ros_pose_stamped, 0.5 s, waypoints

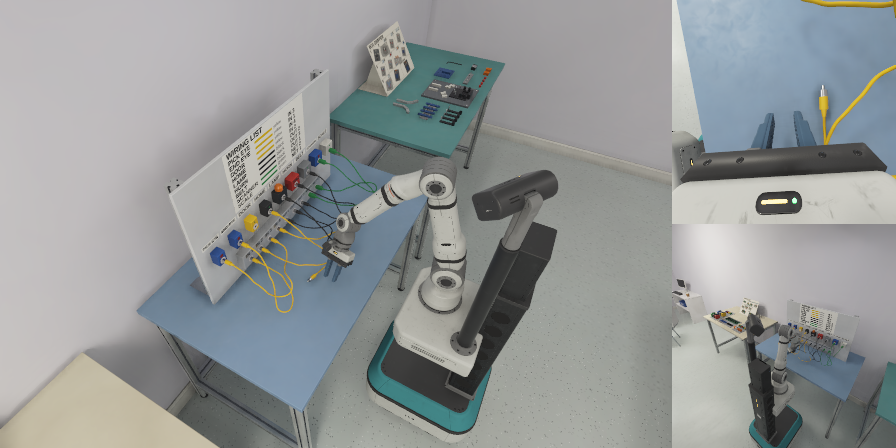R 435 178 44, 7 47 -88, 99 -16 0, 27. Base. Camera -20 948 1254, 34 -60 -72, -87 -49 0
pose: {position: {x: 0.4346, y: 0.1777, z: 0.0440}, orientation: {x: -0.738, y: -0.630, z: -0.183, w: 0.160}}
gripper: {position: 0.0274}
base: {forward: 0.0000, left: 0.0000, turn_left: 0.000}

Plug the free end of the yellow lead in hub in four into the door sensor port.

pose: {position: {x: 0.4908, y: 0.1839, z: 0.0360}, orientation: {x: -0.743, y: -0.623, z: -0.186, w: 0.160}}
base: {forward: -0.0001, left: 0.0000, turn_left: 0.000}
